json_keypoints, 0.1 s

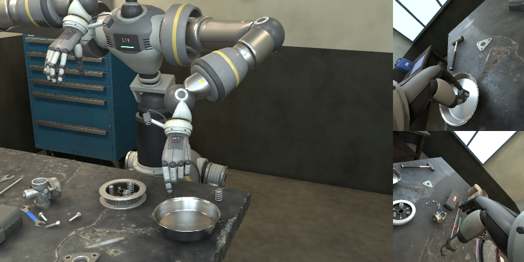R 597 33 297, 0 0 -100, 100 0 0, 81, tips 13 -10 103, 18 89 104, 3 90 105, -11 90 102, -24 88 86. L 687 349 89, -1 0 -100, -95 -30 1, 5, tips 12 -27 104, 13 -53 105, 5 -38 53, -8 -34 48, -18 -35 43. Camera 1482 700 521, -89 -32 -33, -35 94 2
{"right": {"points": [596.7, 33.1, 417.4, 546.4, 33.1, 297.4, 647.0, 33.1, 297.5], "thumb": [12.5, -10.3, 103.3], "index": [17.8, 89.0, 104.3], "middle": [3.3, 89.6, 105.3], "ring": [-10.6, 89.9, 102.2], "little": [-23.7, 87.8, 85.8]}, "left": {"points": [687.7, 348.7, 208.8, 674.9, 344.7, 88.9, 699.2, 352.5, 88.8], "thumb": [12.4, -27.3, 104.1], "index": [12.8, -53.1, 104.8], "middle": [5.5, -37.8, 53.1], "ring": [-8.2, -34.4, 47.8], "little": [-18.2, -34.6, 43.1]}}

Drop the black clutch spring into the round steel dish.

{"right": {"points": [596.6, 32.9, 417.6, 546.4, 33.0, 297.5, 647.0, 33.0, 297.6]}, "left": {"points": [693.9, 379.7, 198.8, 683.9, 376.9, 78.9, 703.0, 383.0, 78.8], "thumb": [13.0, -35.8, 101.8], "index": [13.9, -44.6, 102.5], "middle": [5.5, -37.7, 52.3], "ring": [-8.2, -35.2, 47.0], "little": [-18.2, -35.3, 43.1]}}
